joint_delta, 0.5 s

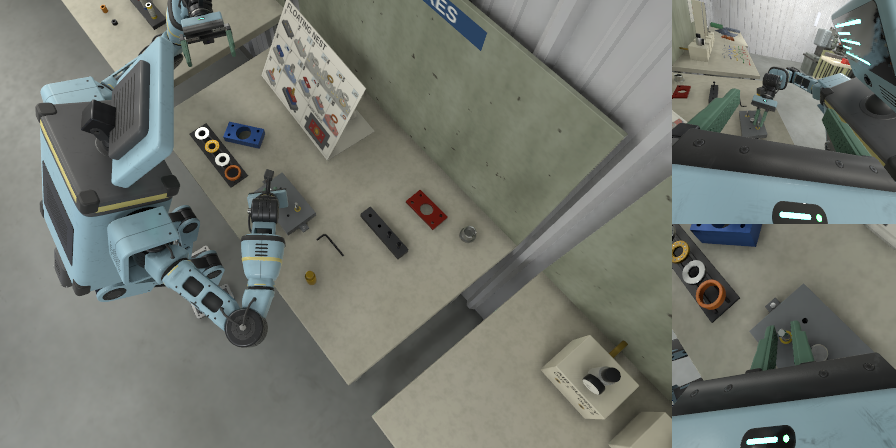R joints 97 75 -62 134 -85 57 -10, 430 -204 52, 27 59 -76, 91 -41 -1, 19. L joints 100 27 -23 95 -50 79 -30, 465 88 355, -28 -96 -7, -96 28 3, 110. Torso joints 338. Base. Camera 314 -874 1390, 16 33 -93, 85 -53 -4

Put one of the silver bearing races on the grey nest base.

R535494513501528530513500
